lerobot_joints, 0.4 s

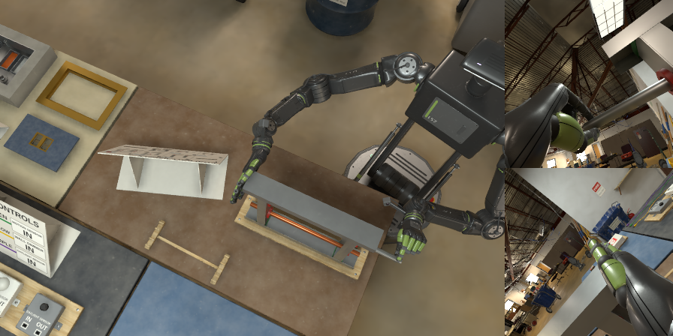R joints 60 44 -32 62 115 -36 33, 704 -299 355, 35 94 1, 94 -35 0, 30, tips 56 104 74, 27 144 97, 4 154 102, -17 145 97, -39 121 88. L joints 32 24 -52 109 -72 -70 84, 572 142 259, 95 25 -17, -15 -11 -98, 4, tips 15 -34 124, 15 -61 125, 6 -45 63, -10 -43 56, -22 -42 51. Torso joints 422. Base. Camera 1077 -19 1710, -28 -25 -93, -66 75 0
{"right_j1.pos": 60.4, "right_j2.pos": 43.7, "right_j3.pos": -31.8, "right_j4.pos": 61.8, "right_j5.pos": 115.4, "right_j6.pos": -36.4, "right_j7.pos": 32.5, "right_grip.pos": 31, "right_thumb_x.pos": 55.7, "right_thumb_y.pos": 104.0, "right_thumb_z.pos": 74.2, "right_index_x.pos": 26.6, "right_index_y.pos": 143.7, "right_index_z.pos": 96.8, "right_middle_x.pos": 4.1, "right_middle_y.pos": 153.6, "right_middle_z.pos": 101.8, "right_ring_x.pos": -17.4, "right_ring_y.pos": 145.1, "right_ring_z.pos": 97.3, "right_little_x.pos": -39.2, "right_little_y.pos": 120.8, "right_little_z.pos": 88.0, "left_j1.pos": 31.6, "left_j2.pos": 23.8, "left_j3.pos": -51.9, "left_j4.pos": 109.4, "left_j5.pos": -72.0, "left_j6.pos": -69.8, "left_j7.pos": 83.8, "left_grip.pos": 4, "left_thumb_x.pos": 15.0, "left_thumb_y.pos": -33.9, "left_thumb_z.pos": 123.9, "left_index_x.pos": 15.5, "left_index_y.pos": -60.6, "left_index_z.pos": 125.1, "left_middle_x.pos": 6.1, "left_middle_y.pos": -44.8, "left_middle_z.pos": 62.8, "left_ring_x.pos": -10.0, "left_ring_y.pos": -43.3, "left_ring_z.pos": 55.6, "left_little_x.pos": -21.9, "left_little_y.pos": -42.1, "left_little_z.pos": 50.6, "t1.pos": 422.3, "forward.pos": 0.0, "left.pos": 0.0, "turn_left.pos": 0.0}

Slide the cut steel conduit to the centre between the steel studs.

{"right_j1.pos": 60.4, "right_j2.pos": 43.7, "right_j3.pos": -31.9, "right_j4.pos": 61.9, "right_j5.pos": 115.2, "right_j6.pos": -36.3, "right_j7.pos": 32.7, "right_grip.pos": 31, "right_thumb_x.pos": 55.7, "right_thumb_y.pos": 104.3, "right_thumb_z.pos": 74.3, "right_index_x.pos": 26.6, "right_index_y.pos": 143.7, "right_index_z.pos": 96.8, "right_middle_x.pos": 4.1, "right_middle_y.pos": 153.6, "right_middle_z.pos": 101.8, "right_ring_x.pos": -17.3, "right_ring_y.pos": 145.2, "right_ring_z.pos": 97.2, "right_little_x.pos": -40.3, "right_little_y.pos": 122.5, "right_little_z.pos": 85.4, "left_j1.pos": 32.6, "left_j2.pos": 20.9, "left_j3.pos": -52.5, "left_j4.pos": 107.2, "left_j5.pos": -72.7, "left_j6.pos": -69.9, "left_j7.pos": 83.2, "left_grip.pos": 0, "left_thumb_x.pos": 18.0, "left_thumb_y.pos": -55.3, "left_thumb_z.pos": 115.4, "left_index_x.pos": 19.6, "left_index_y.pos": -37.9, "left_index_z.pos": 115.5, "left_middle_x.pos": 6.0, "left_middle_y.pos": -44.4, "left_middle_z.pos": 63.5, "left_ring_x.pos": -10.2, "left_ring_y.pos": -43.6, "left_ring_z.pos": 55.5, "left_little_x.pos": -21.5, "left_little_y.pos": -42.1, "left_little_z.pos": 50.5, "t1.pos": 422.3, "forward.pos": 0.0, "left.pos": -0.1, "turn_left.pos": 0.0}
